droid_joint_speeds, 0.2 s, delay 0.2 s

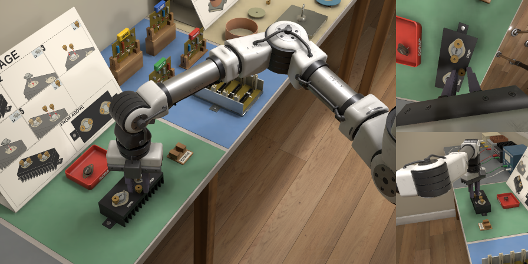R joints 18 98 -93 98 -83 86 -51, 689 268 62, 0 0 -100, -76 -65 0, 23. Torso joints 601. Base. Camera 78 721 984, 49 -51 -71, -72 -70 1

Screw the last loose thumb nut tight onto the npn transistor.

[-0.01, 0.00, 0.00, -0.01, 0.00, 0.00, 0.00, 1.00, 0.000, 0.000, 0.000, 0.00]
